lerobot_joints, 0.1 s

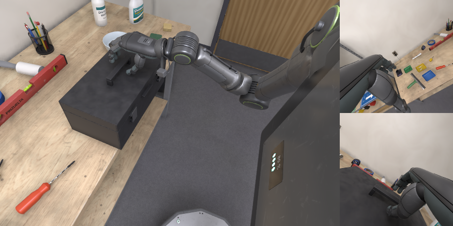R joints 0 31 130 13 -58 22, 588 -373 1112, 53 0 -85, 85 1 53, 49, tips 18 17 148, 25 84 149, 5 83 149, -14 83 145, -33 98 130. L joints 22 136 124 119 -54 37, 443 406 1530, 0 0 -100, -100 0 0, 114, tips 18 13 147, 25 -124 148, 5 -124 149, -15 -125 145, -33 -123 122. Torso joints 925. Camera 269 130 1610, 14 -59 -79, -93 -35 10
{"right_j1.pos": 0.1, "right_j2.pos": 31.0, "right_j3.pos": 129.9, "right_j4.pos": 12.6, "right_j5.pos": -58.5, "right_j6.pos": 22.0, "right_grip.pos": 43, "right_thumb_x.pos": 18.0, "right_thumb_y.pos": 16.9, "right_thumb_z.pos": 148.4, "right_index_x.pos": 24.7, "right_index_y.pos": 83.9, "right_index_z.pos": 149.2, "right_middle_x.pos": 5.1, "right_middle_y.pos": 83.0, "right_middle_z.pos": 149.3, "right_ring_x.pos": -14.5, "right_ring_y.pos": 83.3, "right_ring_z.pos": 144.5, "right_little_x.pos": -32.8, "right_little_y.pos": 97.9, "right_little_z.pos": 130.3, "left_j1.pos": 22.5, "left_j2.pos": 135.8, "left_j3.pos": 123.7, "left_j4.pos": 119.3, "left_j5.pos": -54.3, "left_j6.pos": 36.9, "left_grip.pos": 100, "left_thumb_x.pos": 17.9, "left_thumb_y.pos": 12.6, "left_thumb_z.pos": 147.0, "left_index_x.pos": 25.1, "left_index_y.pos": -124.1, "left_index_z.pos": 148.4, "left_middle_x.pos": 4.8, "left_middle_y.pos": -124.5, "left_middle_z.pos": 149.1, "left_ring_x.pos": -14.9, "left_ring_y.pos": -125.1, "left_ring_z.pos": 144.7, "left_little_x.pos": -33.4, "left_little_y.pos": -122.9, "left_little_z.pos": 122.4, "t1.pos": 925.5}

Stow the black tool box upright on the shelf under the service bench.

{"right_j1.pos": 0.1, "right_j2.pos": 27.4, "right_j3.pos": 129.0, "right_j4.pos": 9.1, "right_j5.pos": -57.8, "right_j6.pos": 21.5, "right_grip.pos": 32, "right_thumb_x.pos": 18.1, "right_thumb_y.pos": 27.9, "right_thumb_z.pos": 148.4, "right_index_x.pos": 24.7, "right_index_y.pos": 80.8, "right_index_z.pos": 149.2, "right_middle_x.pos": 5.1, "right_middle_y.pos": 81.3, "right_middle_z.pos": 149.3, "right_ring_x.pos": -14.5, "right_ring_y.pos": 81.7, "right_ring_z.pos": 144.5, "right_little_x.pos": -32.8, "right_little_y.pos": 87.9, "right_little_z.pos": 130.3, "left_j1.pos": 22.5, "left_j2.pos": 135.8, "left_j3.pos": 123.7, "left_j4.pos": 119.3, "left_j5.pos": -54.4, "left_j6.pos": 36.9, "left_grip.pos": 100, "left_thumb_x.pos": 17.9, "left_thumb_y.pos": 12.6, "left_thumb_z.pos": 147.0, "left_index_x.pos": 25.1, "left_index_y.pos": -124.1, "left_index_z.pos": 148.4, "left_middle_x.pos": 4.8, "left_middle_y.pos": -124.5, "left_middle_z.pos": 149.1, "left_ring_x.pos": -14.9, "left_ring_y.pos": -125.1, "left_ring_z.pos": 144.7, "left_little_x.pos": -33.4, "left_little_y.pos": -122.9, "left_little_z.pos": 122.4, "t1.pos": 925.5}
